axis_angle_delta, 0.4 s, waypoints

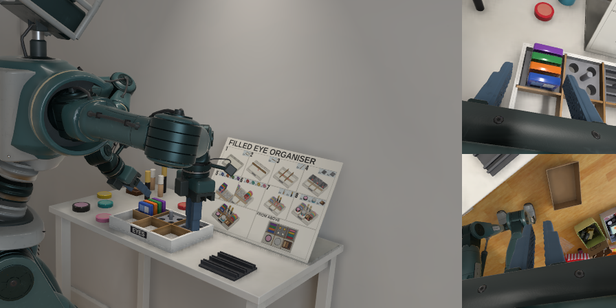R 298 -302 159, 0 1 -100, -5 -100 -1, 13. L 354 126 111, 71 23 -67, 31 -95 0, 67. Base. Camera -296 -1292 604, 56 80 -23, 83 -56 7

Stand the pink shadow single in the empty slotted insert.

right position: -0.1 0.0 0.0; rotation: -0.23 -0.27 -0.93 0.8
left position: -3.3 2.2 -1.0; rotation: -0.29 0.96 0.00 28.5
base: -0.1 0.0 0.0
